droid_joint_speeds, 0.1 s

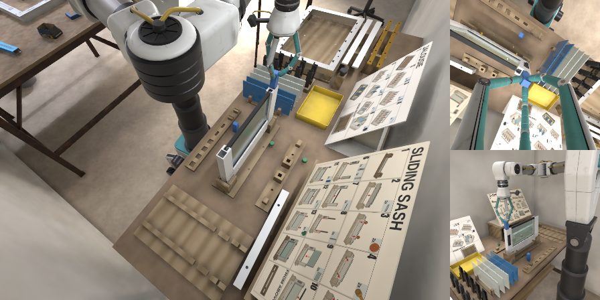R joints 85 26 -89 123 86 -92 11, 433 23 1102, 0 0 -100, 6 100 0, 17, tips 0 -13 198, 13 8 199, -14 8 199. Torso joints 528. Base. Camera 610 -532 1590, -31 40 -86, 86 51 -7

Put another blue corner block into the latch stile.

[-0.09, 0.00, -0.08, -0.02, -0.14, 0.05, -0.02, 0.99, 0.000, 0.000, 0.000, 0.000, 0.000, 0.000, 0.000, 0.000, 0.000, 0.000, 0.000, 0.000, 0.00]
